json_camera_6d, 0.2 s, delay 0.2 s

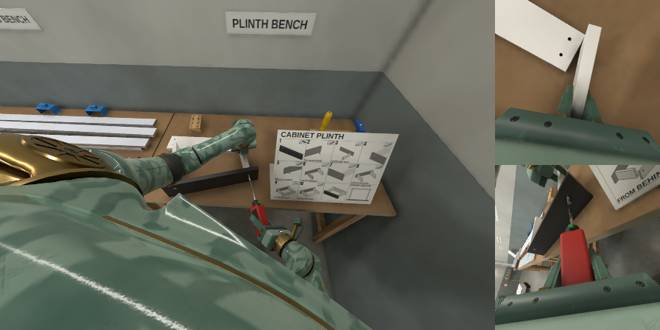R 40 200 614, -54 -34 78, 75 24 62, 42. L -27 -70 804, -8 24 97, 98 -18 13, 18. Base. Head 33 54. Camera 669, 0 -58 -81
{"right": {"position": [0.040, 0.200, 0.614], "rotation": [0.398, -0.910, -0.119, 0.745, 0.244, 0.620], "gripper": 0.042}, "left": {"position": [-0.027, -0.070, 0.804], "rotation": [-0.205, -0.953, 0.222, 0.975, -0.179, 0.130], "gripper": 0.018}, "base": [0.000, 0.000, 0.000], "head": [0.584, 0.948]}

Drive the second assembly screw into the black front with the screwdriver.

{"right": {"position": [0.040, 0.198, 0.615], "rotation": [0.399, -0.909, -0.121, 0.745, 0.244, 0.621], "gripper": 0.032}, "left": {"position": [-0.027, -0.070, 0.803], "rotation": [-0.205, -0.953, 0.222, 0.976, -0.180, 0.126], "gripper": 0.000}, "base": [0.000, 0.000, 0.000], "head": [0.584, 0.948]}
